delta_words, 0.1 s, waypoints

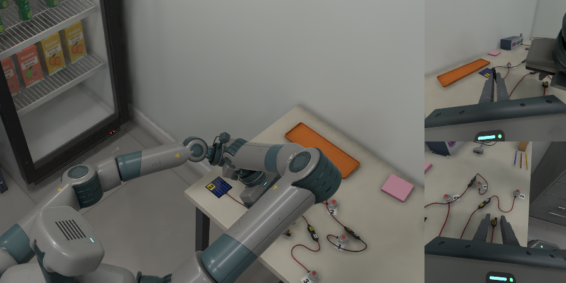R 251 1415 921, 56 72 -41, -59 0 -81, 30. L 232 1384 1100, 96 28 -5, -2 -10 -99, 8. Camera 1451, 2 75 66, 100 -3 0

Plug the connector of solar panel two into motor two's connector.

R right 2 down 13 near 2 cw 1 L left 1 down 1 tipaway 0 close 8
